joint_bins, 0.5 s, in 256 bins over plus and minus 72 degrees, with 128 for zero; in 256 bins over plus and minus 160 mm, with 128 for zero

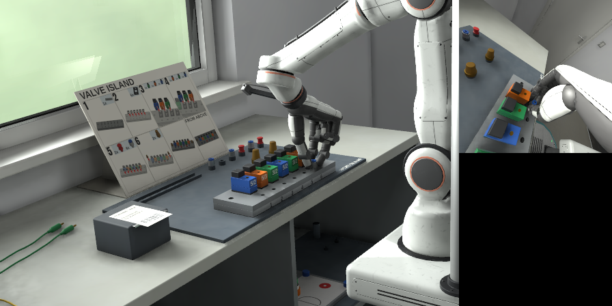R joints -2 -4 125 -65 83 92, 455 -130 60, -1 -3 -100, -9 -100 3, 8, tips 22 50 176, 34 78 178, 9 82 178, -14 61 80, -31 59 72. Torso joints 403. Base. Camera -564 1422 656, 61 -74 -29, -78 -62 -8

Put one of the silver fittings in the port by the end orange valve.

128 128 128 128 128 128 34 128 123 129 128 133 128 128 133 129 128 128 128 128 128 128 128 128 128 128
